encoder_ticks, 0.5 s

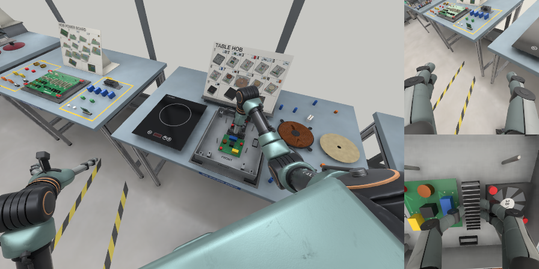R joints 24 22 82 21 -105 42, 534 -390 901, 2 -1 -100, 70 -72 2, 22, tips 0 -19 145, 12 20 146, -12 21 146. L joints -6 15 139 0 -80 91, 509 294 1067, 80 13 -59, -2 -97 -24, 126, tips 0 75 145, 12 -74 147, -12 -74 147. Torso joints 782. Base. Head -22 52. Camera 123 -29 1537, 57 -23 -79, -37 -93 0
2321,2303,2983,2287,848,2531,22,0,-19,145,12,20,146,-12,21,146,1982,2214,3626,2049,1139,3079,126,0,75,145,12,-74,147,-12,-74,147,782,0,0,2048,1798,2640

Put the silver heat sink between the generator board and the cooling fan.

2320,2300,2974,2284,856,2534,7,0,-9,142,12,11,144,-12,13,143,1982,2214,3625,2049,1139,3079,126,0,75,145,12,-74,147,-12,-74,147,782,0,0,2048,1798,2640
